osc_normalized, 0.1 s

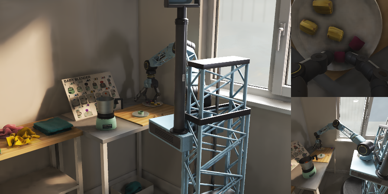R 890 -227 38, -1 -1 -100, 50 87 -1, 18, tips 0 -22 176, 30 121 160, 0 19 178, -30 121 160. Base. Camera -1301 1128 776, 83 -49 -27, -51 -86 0

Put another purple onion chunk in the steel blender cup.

[0.001, -0.001, 0.030, 0.000, 0.000, 0.000, 0.81, 0.000, 0.000, 0.000, 0.000, 0.000, 0.000, 0.000, 0.000, 0.000, 0.000, 0.000, 0.000, 0.000, 0.000, 0.000]
